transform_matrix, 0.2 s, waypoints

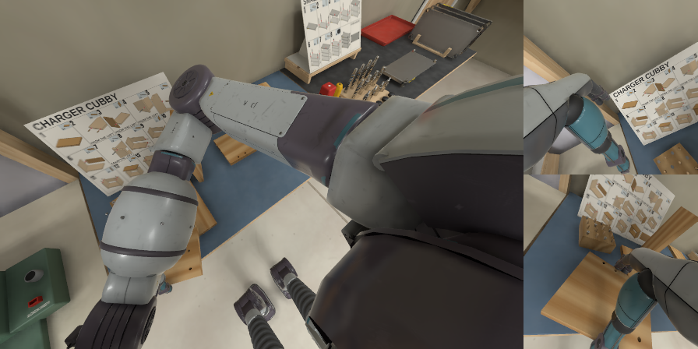R 369 171 825, 2 1 -100, 92 -38 2, 119, tips 22 -26 145, 30 140 148, 6 139 149. L 711 259 1135, 0 0 -100, -100 0 0, 119, tips 22 14 152, 30 -130 154, 6 -130 154. Base. Head -39 62. Camera 170 -41 1415, 36 -29 -89, -63 -78 0
right matrix: 0.382 0.924 0.022 0.369 0.924 -0.382 0.007 0.171 0.015 0.017 -1.000 0.825; gripper: 0.119; thumb: 0.022 -0.026 0.145; index: 0.030 0.140 0.148; middle: 0.006 0.139 0.149
left matrix: -0.001 -1.000 -0.002 0.711 -1.000 0.001 0.000 0.259 0.000 0.002 -1.000 1.135; gripper: 0.119; thumb: 0.022 0.014 0.152; index: 0.030 -0.130 0.154; middle: 0.006 -0.130 0.154
base: 0.000 0.000 0.000
head: -0.676 1.090

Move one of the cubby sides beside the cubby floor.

right matrix: 0.753 0.658 0.020 0.298 0.658 -0.753 -0.017 0.139 0.004 0.026 -1.000 0.825; thumb: 0.021 -0.009 0.150; index: 0.029 0.118 0.153; middle: 0.006 0.131 0.151
left matrix: 0.000 -1.000 0.000 0.710 -1.000 0.000 0.000 0.260 0.000 0.000 -1.000 1.136
